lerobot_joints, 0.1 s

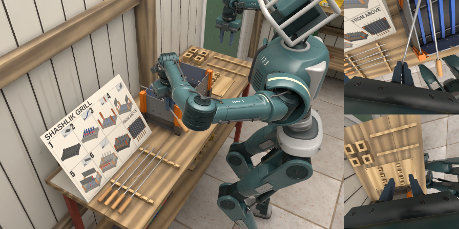R joints 105 89 -89 129 -79 103 -34, 308 -360 218, 0 0 -100, -97 24 0, 38. L joints 107 43 -102 105 102 -87 14, 446 174 196, 0 1 -100, -73 -68 0, 4. Torso joints 356. Base. Camera 161 1125 1041, 20 -72 -67, -96 -28 0
{"right_j1.pos": 105.0, "right_j2.pos": 88.6, "right_j3.pos": -88.7, "right_j4.pos": 128.8, "right_j5.pos": -79.2, "right_j6.pos": 102.5, "right_j7.pos": -34.5, "right_grip.pos": 34, "left_j1.pos": 107.1, "left_j2.pos": 42.6, "left_j3.pos": -101.9, "left_j4.pos": 105.0, "left_j5.pos": 101.8, "left_j6.pos": -87.0, "left_j7.pos": 13.6, "left_grip.pos": 4, "t1.pos": 355.7, "forward.pos": 0.0, "left.pos": 0.0, "turn_left.pos": 0.0}

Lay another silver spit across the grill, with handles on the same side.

{"right_j1.pos": 105.0, "right_j2.pos": 88.7, "right_j3.pos": -88.7, "right_j4.pos": 128.8, "right_j5.pos": -79.2, "right_j6.pos": 102.5, "right_j7.pos": -34.5, "right_grip.pos": 34, "left_j1.pos": 106.2, "left_j2.pos": 31.7, "left_j3.pos": -100.7, "left_j4.pos": 101.2, "left_j5.pos": 103.1, "left_j6.pos": -85.2, "left_j7.pos": 37.5, "left_grip.pos": 0, "t1.pos": 355.7, "forward.pos": 0.0, "left.pos": 0.0, "turn_left.pos": 0.0}
